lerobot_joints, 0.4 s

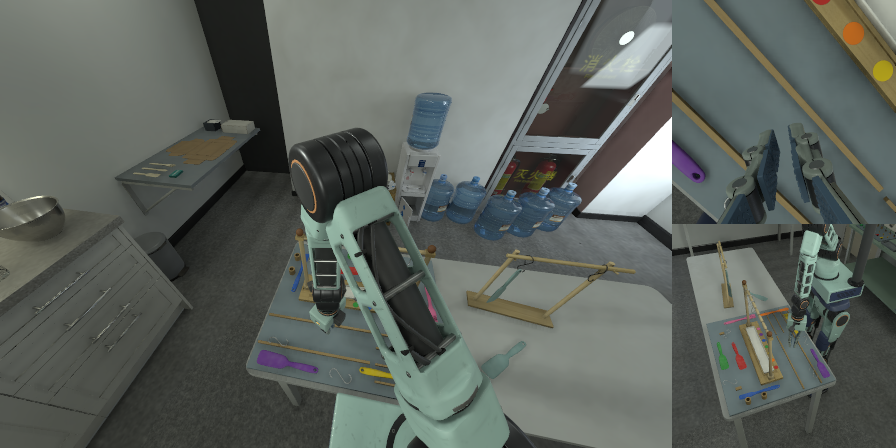R joints -44 45 -3 130 31 0 127, 318 230 840, 10 3 -99, 89 -45 7, 13. Torso joints 456. Base. Camera 2 150 1599, 73 13 -67, 17 -98 0
{"j1.pos": -43.6, "j2.pos": 44.5, "j3.pos": -3.4, "j4.pos": 130.4, "j5.pos": 31.5, "j6.pos": -0.2, "j7.pos": 126.8, "grip.pos": 9, "t1.pos": 456.3, "forward.pos": 0.0, "left.pos": 0.0, "turn_left.pos": 0.0}

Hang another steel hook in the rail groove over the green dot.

{"j1.pos": -46.6, "j2.pos": 46.3, "j3.pos": -1.0, "j4.pos": 129.1, "j5.pos": 46.0, "j6.pos": -11.3, "j7.pos": 139.6, "grip.pos": 9, "t1.pos": 456.3, "forward.pos": 0.0, "left.pos": 0.3, "turn_left.pos": 0.0}
